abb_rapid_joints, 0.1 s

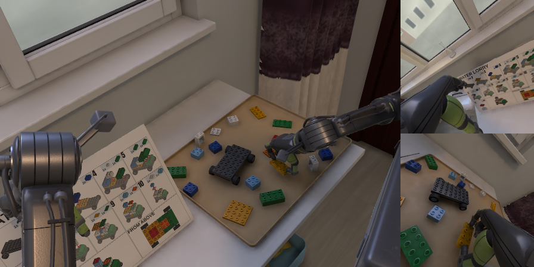R joints 10 65 -36 137 19 -86 81, 358 -298 34, -1 0 -100, 91 -42 -1, 29, tips 16 17 108, 16 79 108, 6 44 66, -10 40 58, -21 40 53. L joints 95 48 -59 97 70 -98 42, 533 248 366, 0 0 -100, -100 0 0, 96, tips 15 12 123, 21 -106 124, 4 -106 125, -13 -107 122, -28 -104 102. Torso joints 371. Base. Camera 116 385 835, 45 -59 -67, -84 -53 -9
T_ROB_R: MoveAbsJ [9.5,65.3,-35.6,136.8,19.5,-86.1,81.2], vmax, fine, tool0;
T_ROB_R: g_MoveTo 29.2;
T_ROB_R: Set_thumb [15.8,17.0,107.6];
T_ROB_R: Set_index [15.8,78.5,107.9];
T_ROB_R: Set_middle [6.5,43.9,65.7];
T_ROB_R: Set_ring [-9.5,40.3,58.4];
T_ROB_R: Set_little [-20.8,40.2,53.0];
T_ROB_L: MoveAbsJ [94.8,48.1,-59.5,97.0,69.8,-97.6,41.9], vmax, fine, tool0;
T_ROB_L: g_MoveTo 96.0;
T_ROB_L: Set_thumb [15.1,12.0,123.1];
T_ROB_L: Set_index [21.1,-105.6,124.2];
T_ROB_L: Set_middle [4.0,-106.2,125.3];
T_ROB_L: Set_ring [-12.5,-106.9,121.5];
T_ROB_L: Set_little [-28.1,-104.4,102.2];
Set_torso [371.4];
Set_base [0.0,0.0,0.0];

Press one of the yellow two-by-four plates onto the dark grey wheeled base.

T_ROB_R: MoveAbsJ [13.5,66.6,-35.6,134.4,25.6,-78.0,69.5], vmax, fine, tool0;
T_ROB_R: g_MoveTo 14.2;
T_ROB_R: Set_thumb [15.8,25.9,104.8];
T_ROB_R: Set_index [16.9,68.6,104.9];
T_ROB_R: Set_middle [6.5,43.9,64.1];
T_ROB_R: Set_ring [-9.6,41.1,56.6];
T_ROB_R: Set_little [-21.1,40.4,52.1];
Set_base [0.1,0.0,0.0];
